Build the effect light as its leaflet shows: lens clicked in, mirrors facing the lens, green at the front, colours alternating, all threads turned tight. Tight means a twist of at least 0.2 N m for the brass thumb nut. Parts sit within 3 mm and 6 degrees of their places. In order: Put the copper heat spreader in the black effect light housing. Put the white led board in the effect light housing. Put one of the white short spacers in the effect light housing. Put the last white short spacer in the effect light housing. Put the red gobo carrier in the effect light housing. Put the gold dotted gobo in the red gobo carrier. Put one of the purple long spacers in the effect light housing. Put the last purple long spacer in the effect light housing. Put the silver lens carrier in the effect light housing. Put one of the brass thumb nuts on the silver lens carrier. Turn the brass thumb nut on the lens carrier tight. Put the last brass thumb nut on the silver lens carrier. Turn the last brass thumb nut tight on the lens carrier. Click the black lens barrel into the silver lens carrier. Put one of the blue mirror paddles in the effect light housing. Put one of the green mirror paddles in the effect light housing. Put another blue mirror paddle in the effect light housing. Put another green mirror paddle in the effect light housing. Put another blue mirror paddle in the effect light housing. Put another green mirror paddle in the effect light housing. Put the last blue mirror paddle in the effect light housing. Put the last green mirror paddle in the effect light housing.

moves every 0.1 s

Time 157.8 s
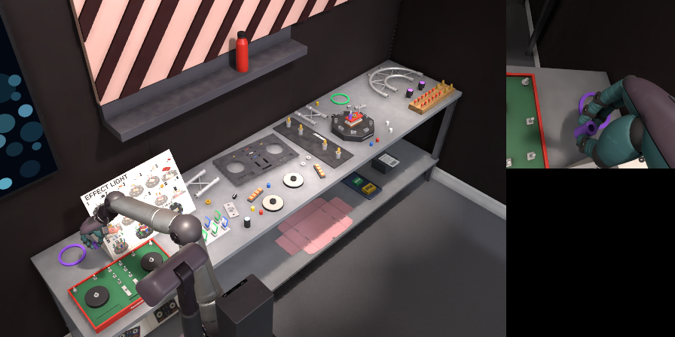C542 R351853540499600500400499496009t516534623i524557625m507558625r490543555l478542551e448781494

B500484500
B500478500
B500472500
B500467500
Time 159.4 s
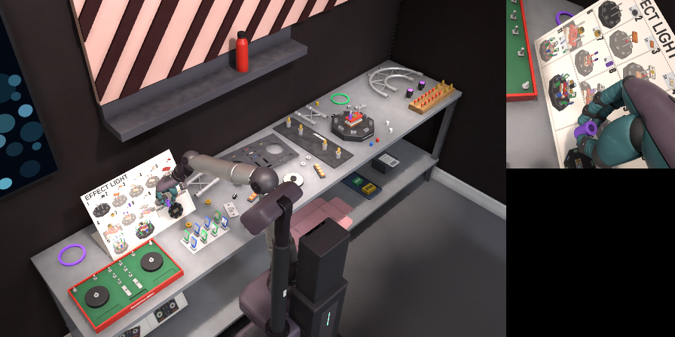C542 R414853597499600500400499496009t516534623i524557625m507558625r490543555l478542551e509781548

B500425499
B501425499
B501425500
B501424500
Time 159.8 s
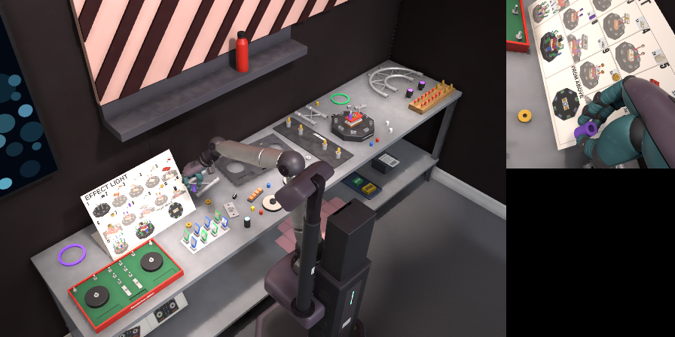C542 R438853618499600500400499496008t515533624i524557625m506557625r490543555l478542551e533781570

B500425500
B500426499
B501428499
B501429500
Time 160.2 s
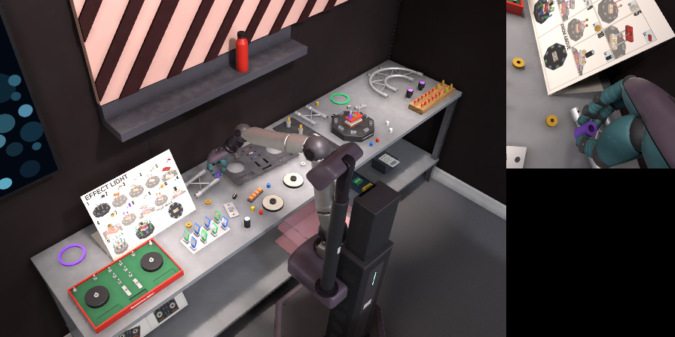C542 R462853640499600500400499497008t515533624i524557625m506557625r490543555l478542551e557781591

B501432500
B500434500
B500437499
B501441499
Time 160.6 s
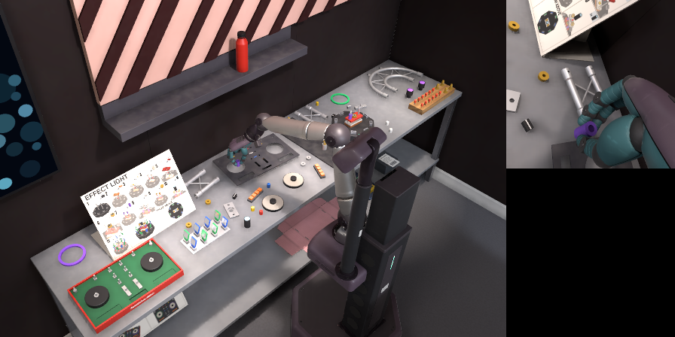C542 R484853658499600500400499497008t515533624i524557625m506557625r490543555l478542551e578781610

B501445500
B501449500
B500452500
B500457500
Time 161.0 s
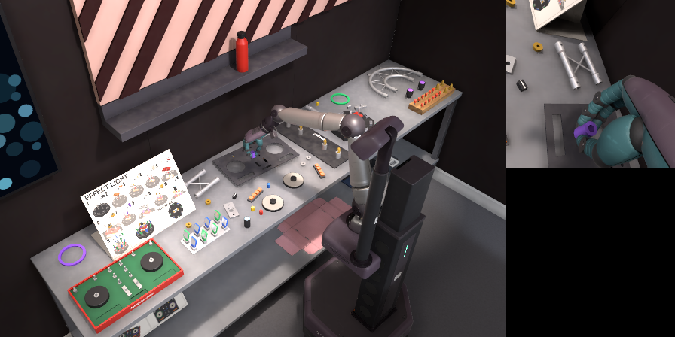C542 R500853672499600500400499497008t515533624i524557625m506557625r490543555l478542551e595781624

B500462500
R500499499 B500467499
B500472499
B500478500
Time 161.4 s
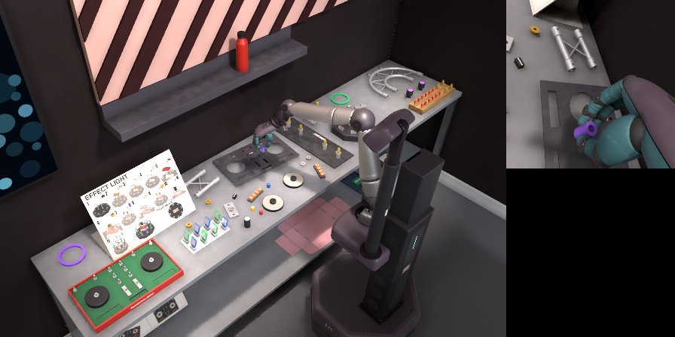C542 R510853682499600500400499497008t515533624i524557625m506557625r490543555l478542551e606781634

B500483500
B500489500
B500494500
hold
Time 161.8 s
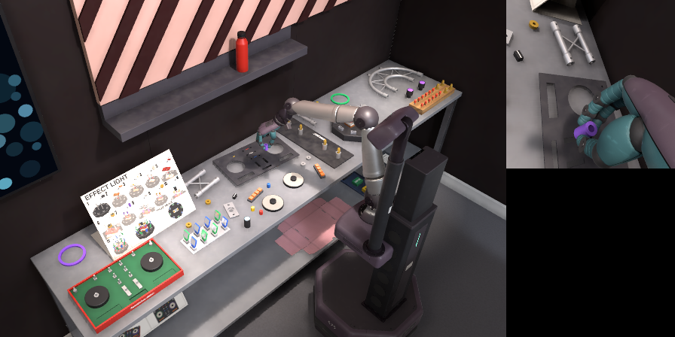C542 R513853684499600500400499497008t515533624i524557625m506557625r490543555l478542551e610781637

hold
R502498501
R510493506500502500500
R520487514500505500500
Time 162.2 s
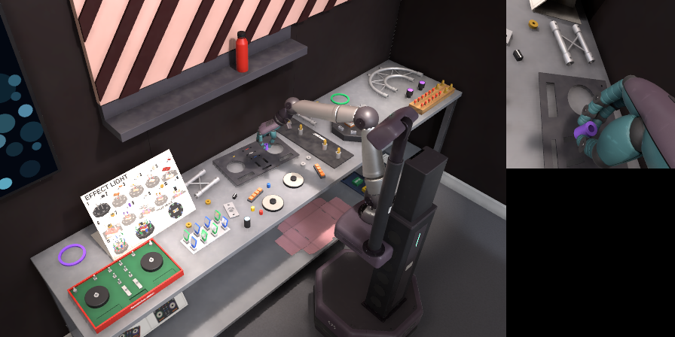C542 R514852685499600500400499498008t515533624i524557625m506557625r490543555l478542551e610781637

R536483525500508500500
R550483535500512500500
R561486544500514500500
R567488548500516500500
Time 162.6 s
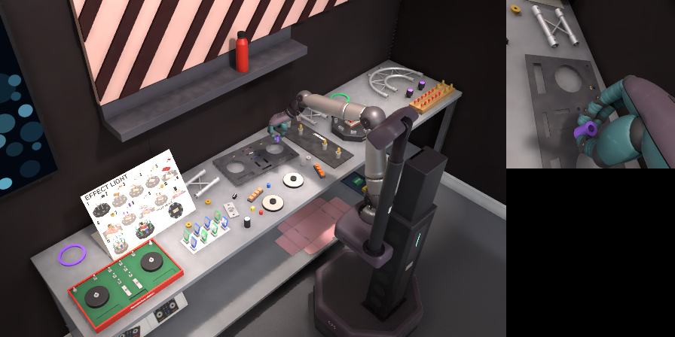C542 R529847696499600500401499510008t515533624i524557625m506557625r490543555l478542551e616779634

R570491550500516500500
R571493550500516500500
R571494551500516500500
R571495551500517500500
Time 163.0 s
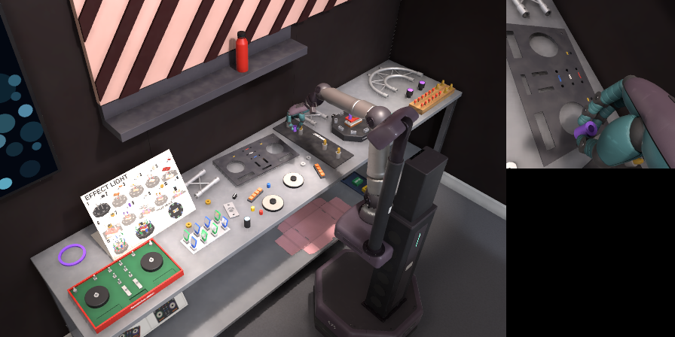C542 R550845712499600500404499527008t515533624i524557625m506557625r490543555l478542551e622778633

R572496551500517500500
R572497551500517500500
R572499551500517500500
R572500551500517499500
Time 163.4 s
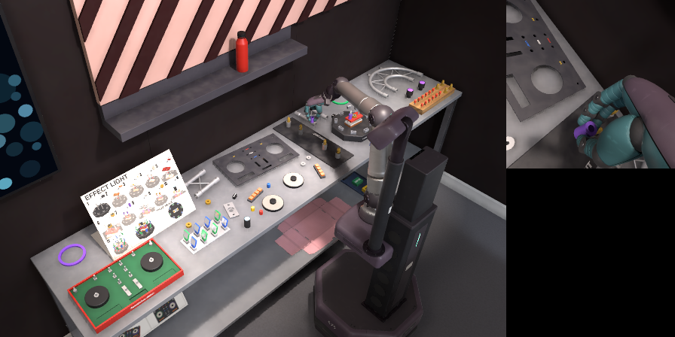C542 R572844728499600500411499545008t515533624i524557625m506557625r490543555l478542551e625778635

R571500551500517499500
R571500550500517499500
R571501550500517500500
R571502550500517500500
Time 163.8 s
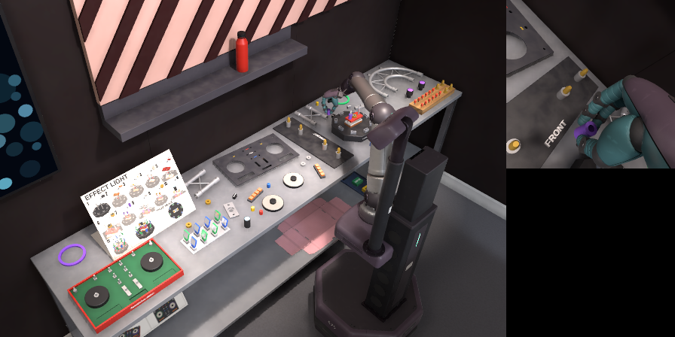C542 R594845744499600500420500560008t515533624i524557625m506557625r490543555l478542551e628781643

R572504550500517500500
R571505551501517500500
R571506551501516500500
R570508550501516499500
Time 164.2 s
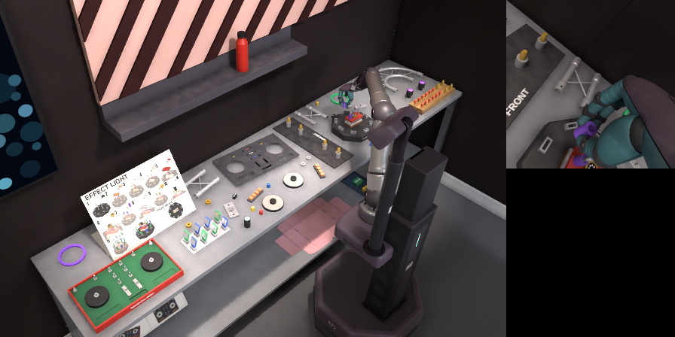C542 R616846761499600500432499574008t515533624i524557625m506557625r490543555l478542551e632786653

R568511547500516499500
R562514543501515499500
R548518533501512500500
R533520522501508500500
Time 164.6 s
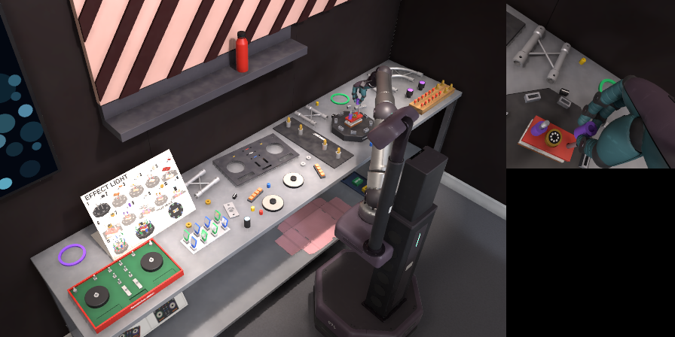C542 R635851774500600500444500583008t515533624i524557625m506557625r490543555l478542551e637795665

R518515512
hold
R503503501
hold
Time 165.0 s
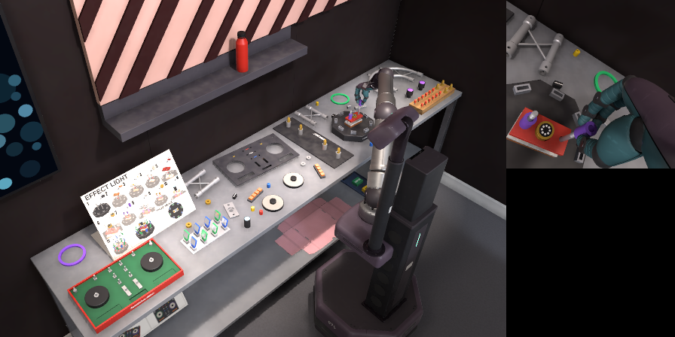C542 R638854776500600500446499584008t515533624i524557625m506557625r490543555l478542551e639798668

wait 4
R499499499
R499498498
hold
R499498498
Ri498493497m500495497
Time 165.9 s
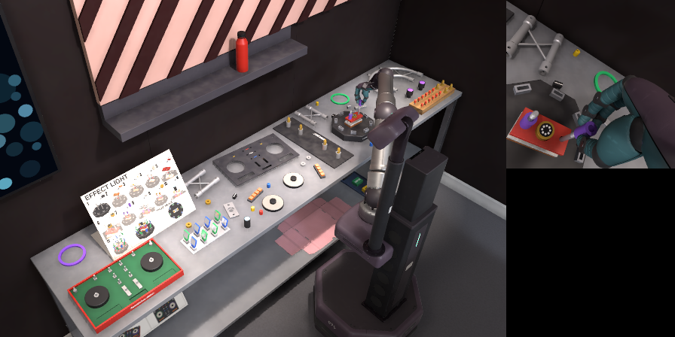C542 R638854776500600501446499584008t515533624i524557625m506557625r490543555l478542551e639797668

hold
hold
R500502499502500502500
R500504499503500503500
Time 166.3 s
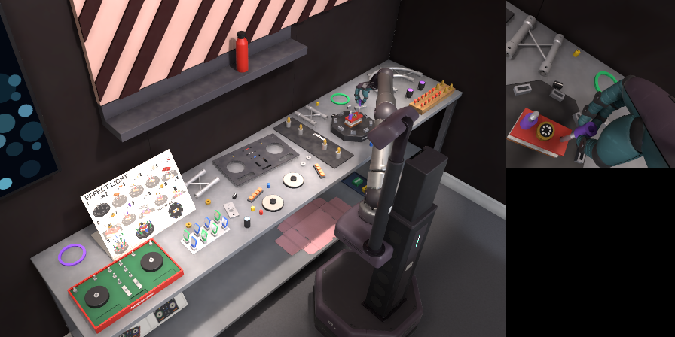C542 R637854776499600501446499584009t515533624i524557625m506557625r490543555l478542551e639797668

R501505499503500503500
R501505499
R500505499
R500504499
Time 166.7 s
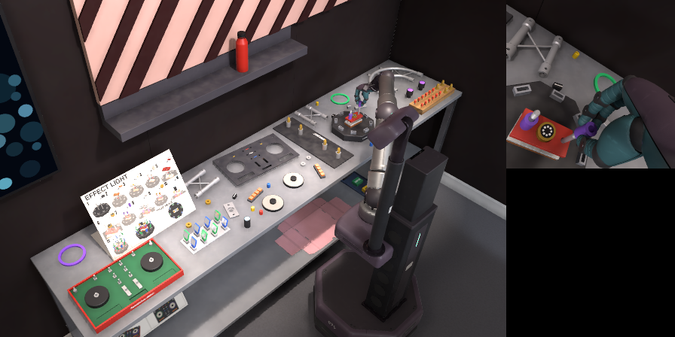C542 R638856776497600503446496584009t515533624i524557625m506557625r490543555l478542551e640797667

hold
hold
hold
hold
R499504499499500500500
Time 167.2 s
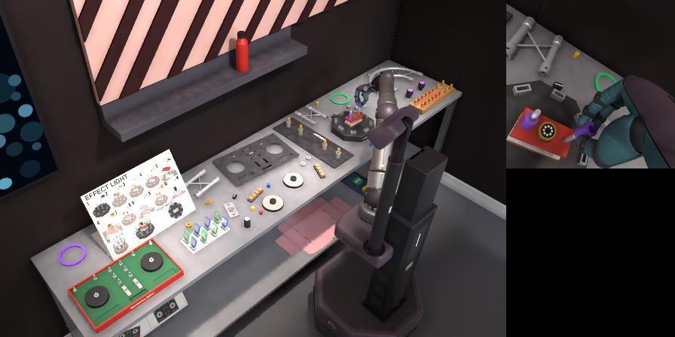C542 R638857776497600503446495584009t515533624i524557625m506557625r490543555l478542551e640797667

R499509499498500499500
R499511499
R500509499
R500505499
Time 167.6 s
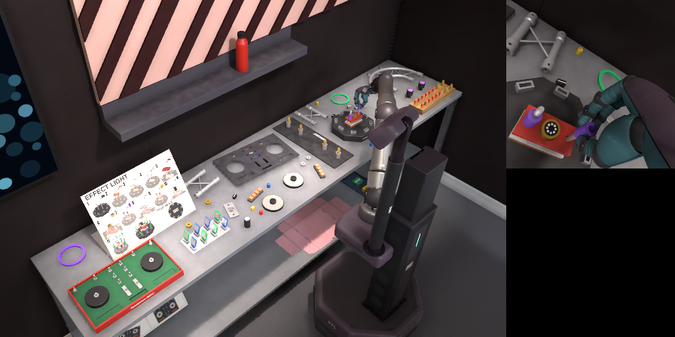C542 R637860776498600502446497584009t515533624i524557625m506557624r490543555l478542551e640798668

hold
hold
R500510499
R500518498t501512496m500496499
R500524498
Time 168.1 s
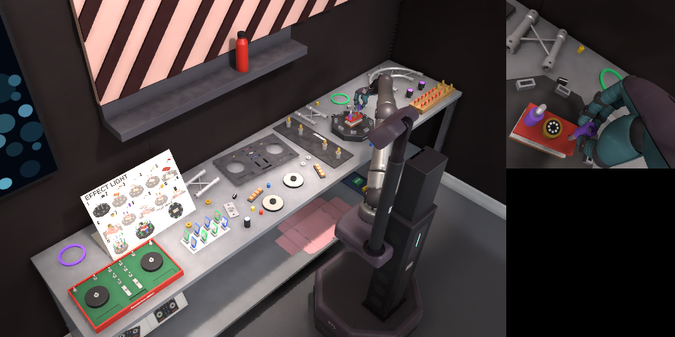C542 R637863776498600501446498584009t515533624i524557625m506557625r490543555l478542551e640798668

R500522498
R500516498
hold
hold
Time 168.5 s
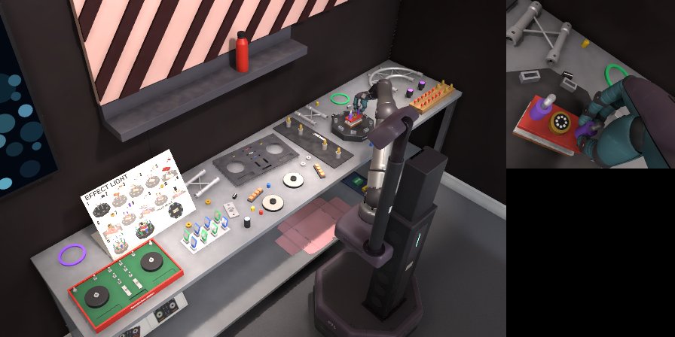C542 R638869776498600502446497584009t515534624i524557625m506558625r490543555l478542551e640799669

hold
R499500499500500501500
hold
Rm500494498
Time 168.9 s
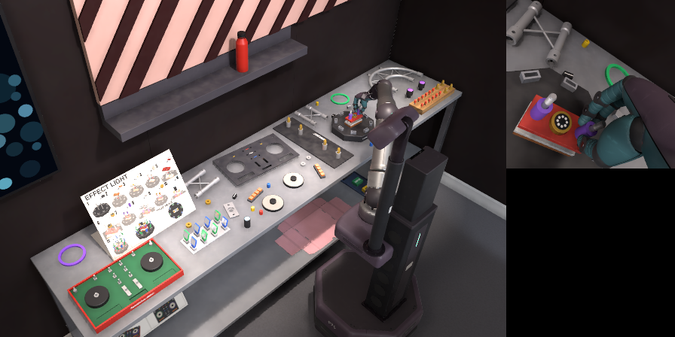C542 R637869776497600502446497584009t515534624i524557625m506558625r490543555l478542551e641799669

Rt502509498i499495499m500496498
Rt501503499i500498499m500499499
Rt500499500i500501500m500501500
Rt500497500i500503500m500503500
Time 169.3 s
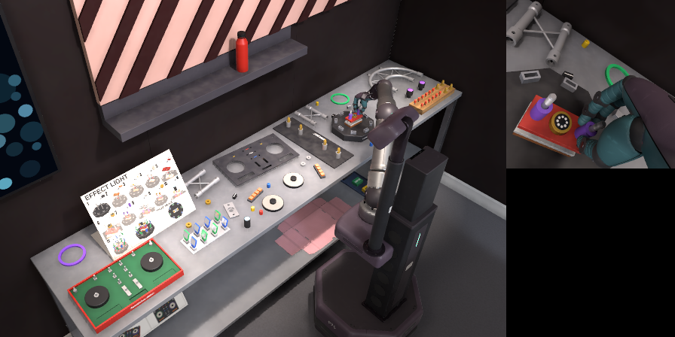C542 R637869776497600502446497584011t515532624i524557625m506558625r490543555l478542551e641799669

R500497498t500495500i500505500m500505500
R500485499t500492500i500510500m500511500r500498504l500498503
R501471499t500494500m500509500l500499503
R501459499t500498500m500505500r500498507l500499504
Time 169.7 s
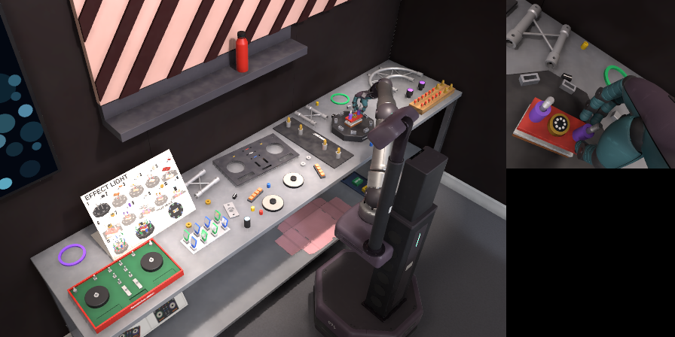C542 R637866776497600501446497584027t514525624i524566625m506568625r490541558l478541553e641799669

R500456499r500500504
R500467498m500499500r500500503l501498504
R500480498r500500502l501499504
Rr500500502l501499503
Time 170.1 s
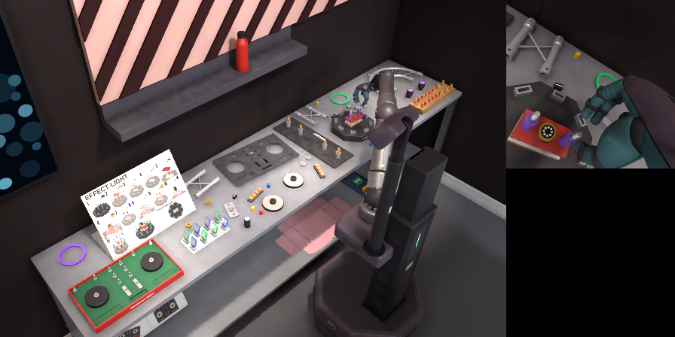C542 R637855776497600502446497584028t515526624i524568625m506568625r490541563l478539557e640797668

Rr500500502
Rr500500502l500500501
Rl500500501
R500499499r500499501
Rt500496502i499506502m500496498
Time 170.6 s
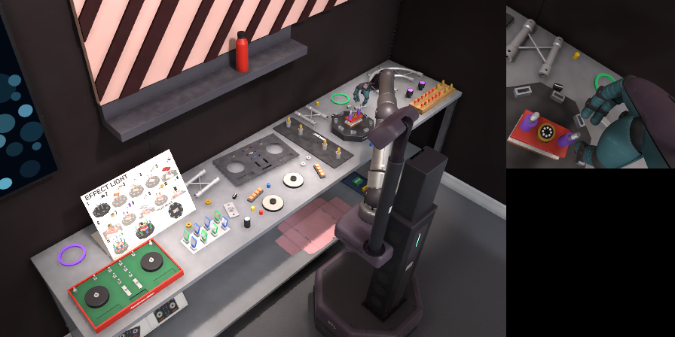C542 R637855776497600502446497584028t515525624i524568625m506568625r490540566l479539560e640797667

Rt500485503i497518503m499484486
Rt501472501i497529501m499477469
Rt500469498i494529497m500482458
Rt500477496i494519495m501492466
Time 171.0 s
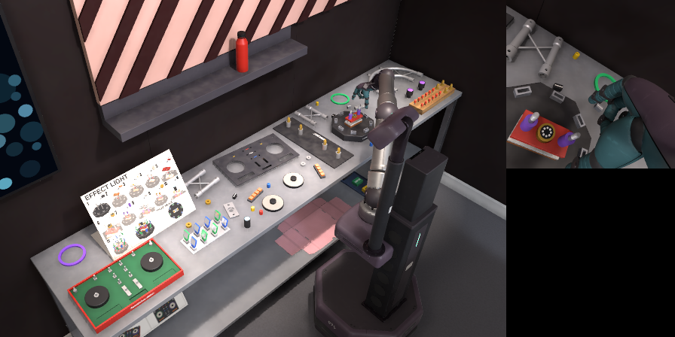C542 R637855776497600502446497584062t515495625i519601626m506544586r490540566l479539560e640797668

Rt500488497i495509497m501498484
Rm500499494
Rm500500497
hold
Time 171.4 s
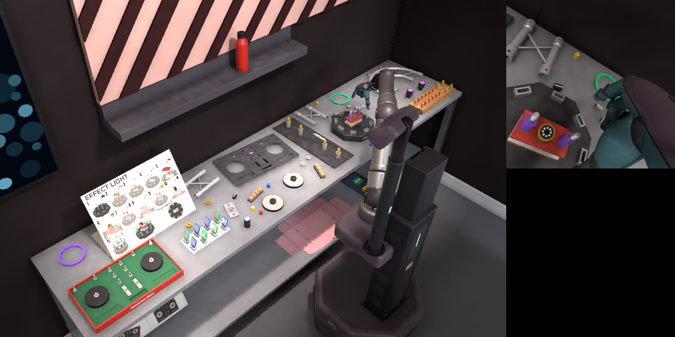C542 R637855776497600501446497584071t515488623i516606624m506543575r490540566l479539560e640797668

R498499497t500510501i499494501
R490496490501498499500t500516500i499489501
R480494480501495499500t500515498i500488501
R465493465501491499500t500512492i500491499e484475471
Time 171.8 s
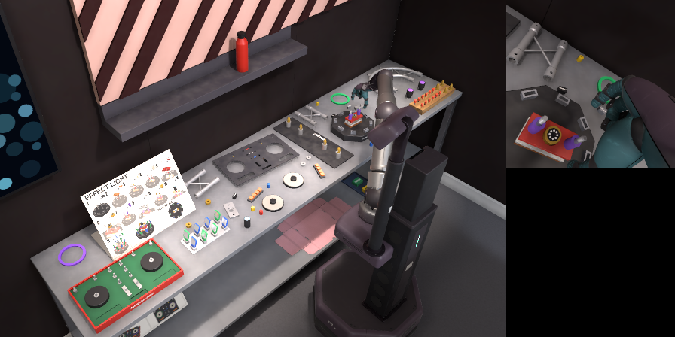C542 R634854773497600502444497583049t515504623i515593626m506544575r490540566l479539560e639795665

R453495453501488498500t501512485i500490490e482470462
R443497444501486498500t501509486i501488484
R438498439501485498500t500504491i501491484
R436500437501484498500t500504496i500498497m500500499
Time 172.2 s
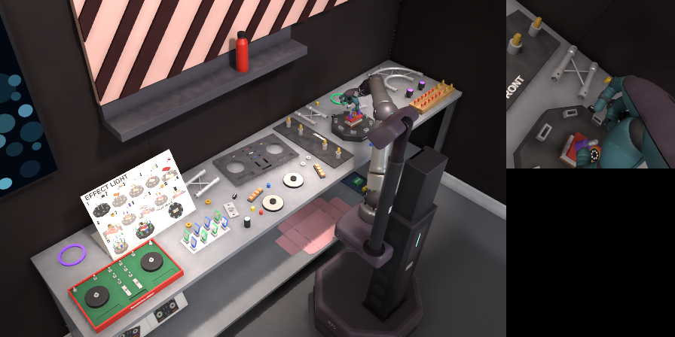C542 R617853756499600503432497574031t516515608i516579609m506544575r490540566l479539560e633786652

R435501436501484498500t500507498i500496502m500500497r500501498l500500498
R436502435501484498500t500500499i500499498m500499500r500501500l501500500
R436502436501484498500t500498500m500500501r500500501
R436503436501484498500l500500501
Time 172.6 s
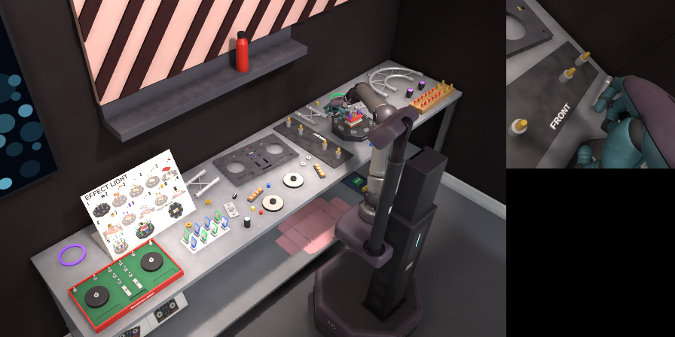C542 R596854737501600505421498561029t516516607i516578608m506543574r490540566l479539559e630779638

R436504436502484498500
R436504436502484499500
R436504436502484499500
R437505436501484499500
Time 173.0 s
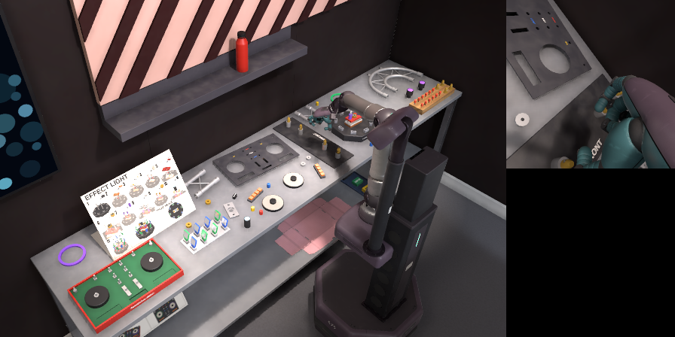C542 R576855717501600507411498546030t516516607i516578608m506544574r490540566l478539560e628776626

R436506436501484499500
R436506436502484499500
R437506436502484499500
R437507437502484499500
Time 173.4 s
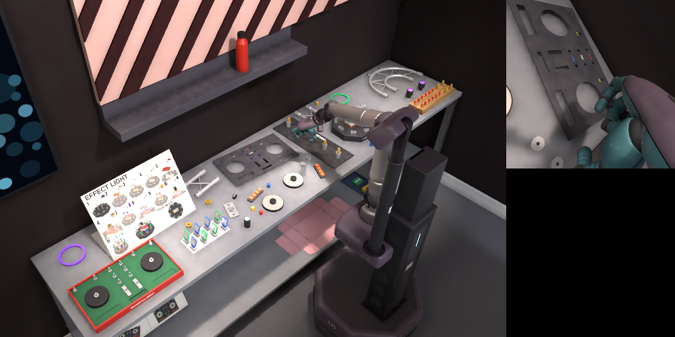C542 R556857697502600509405499530030t516516607i516578608m506544574r490540566l478539560e627774619

R437507437502484499500
R437509437502484500500
R437509437502484500500
R437510436502484500500
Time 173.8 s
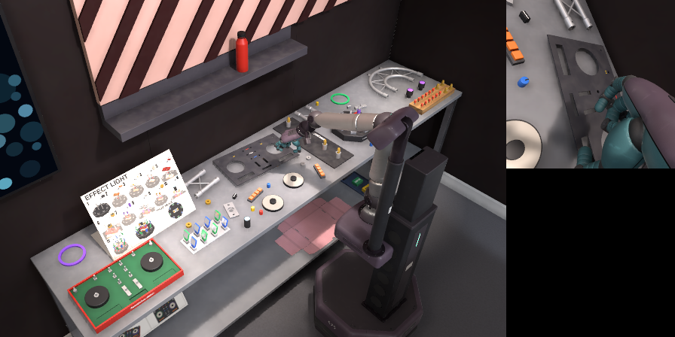C542 R536860678501599512401499514030t516516607i516578608m506544574r490540566l478539560e626775618

R437510436502484500500
R437510437502485500500
R437511437502485501500
R438513437502484501500
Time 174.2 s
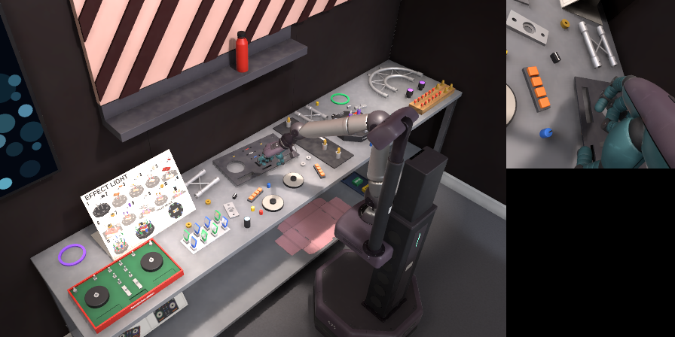C542 R516864659499599514400500497030t516516607i516578608m506544574r490540566l478539560e619776623

R438514437503484501500
R438516437503484501500
R438518438502485501500
R439521438502485501500
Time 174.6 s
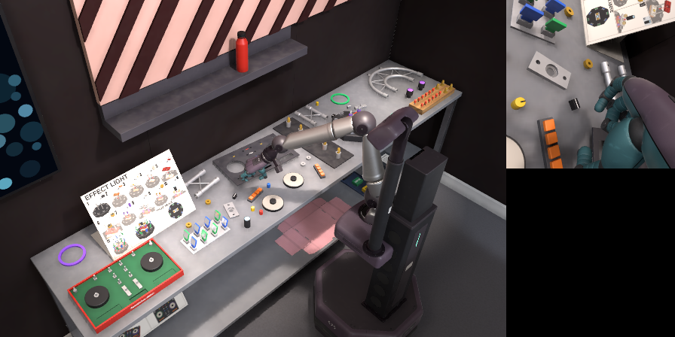C542 R496869639497599517402500480030t516516607i516578608m506544574r490540566l478539560e606779627

R441524440502485501500
R445530443502486501500
R451535450502487501500
R465537463501491501500
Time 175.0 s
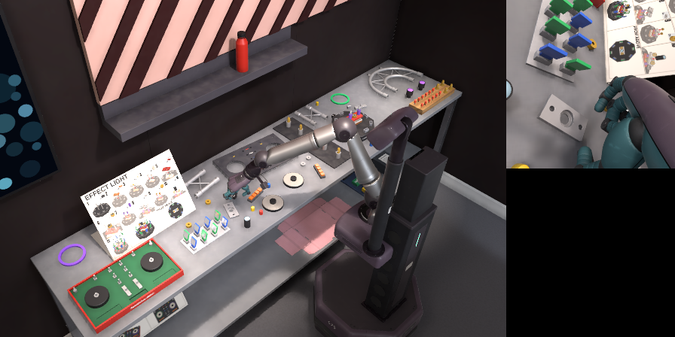C542 R478879622494598518406501465030t516516607i516578608m506544574r490540566l478539560e588787628

R479535477501494501500
R491525489
hold
hold
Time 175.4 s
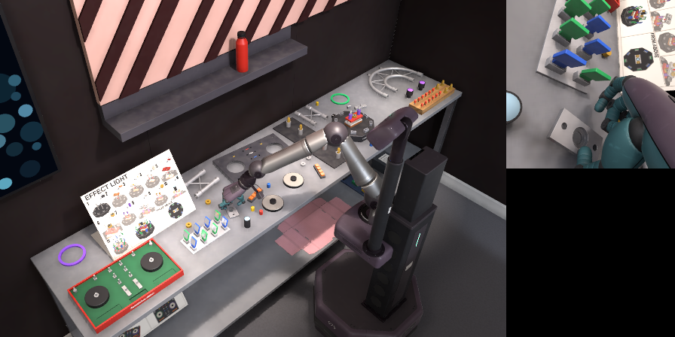C542 R474886618493598518408500462030t516516607i516578608m506544574r490540566l478539560e580792627

hold
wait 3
R501499501
R502499502
hold
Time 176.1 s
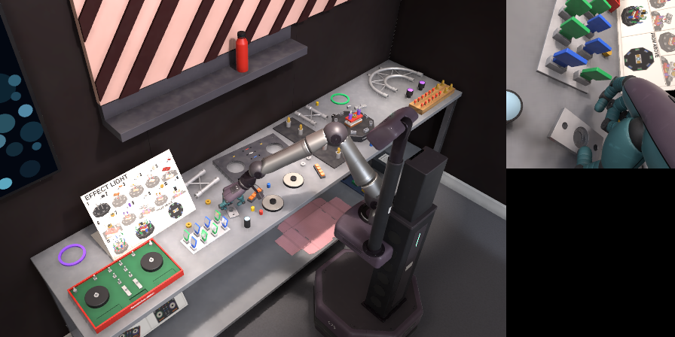C542 R474887618493598518408500462030t516516607i516578608m506544574r490540566l478539560e580792627

hold
hold
hold
R501510500
R501521500500499500500
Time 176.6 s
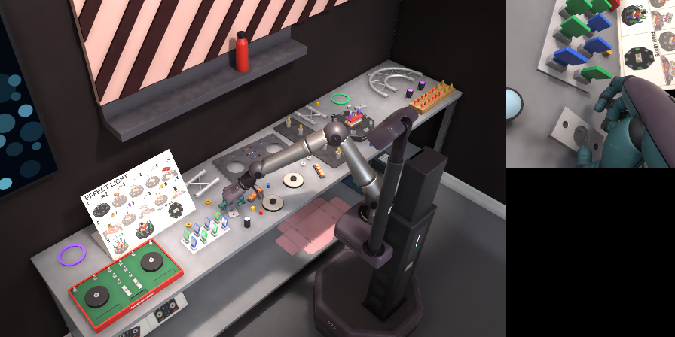C542 R475888619493598518408500462030t516516607i516578608m506544574r490540566l478539560e580792628

R502529500
R502530500
R502521500
R501512499
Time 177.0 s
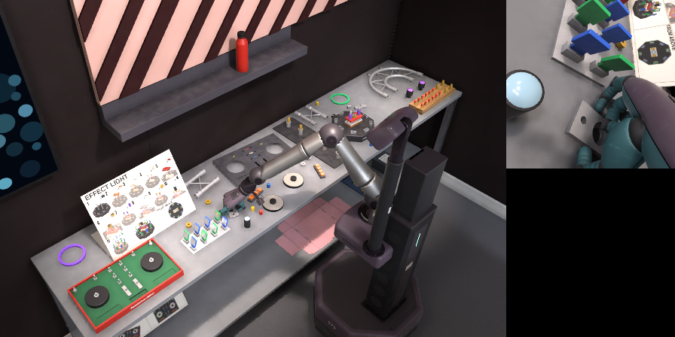C542 R475897619493598518408500461030t516516607i516578608m506544574r490540566l478539560e576795629

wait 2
Ri500501500
hold
Rt500504500i500496501
Rt500505500
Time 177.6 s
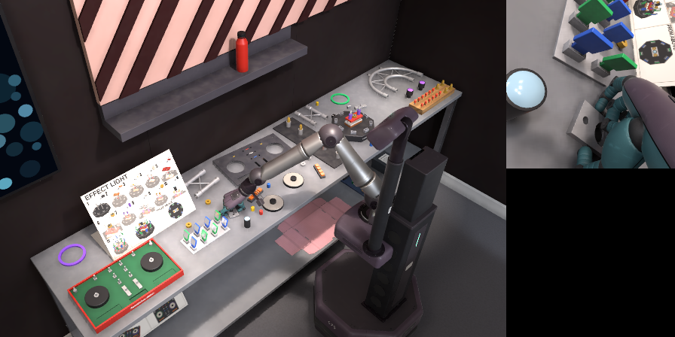C542 R475897618492598518408500461029t516516607i516578607m506544574r490540566l478539560e576796629

hold
R502500500500500500500t500500499i500499500
Rt500502499i500496499m500500499r500500499l500500499
Rt501506498i501493498m500500497r500500497l501500497
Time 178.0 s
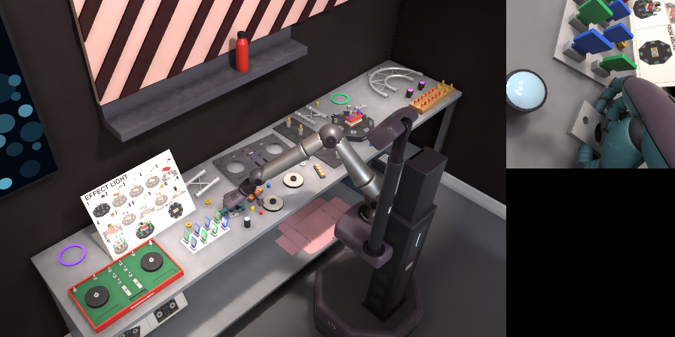C542 R475897618492598518408500461025t516519606i516575607m506544574r490540566l478539559e576796629

Rt501510498i502491498
Rt501509498m500500497r500500497l501501497
R501498500i501491498m500500497r500500497l501500497
R501488500t501509498m500500497r500500497l500500498
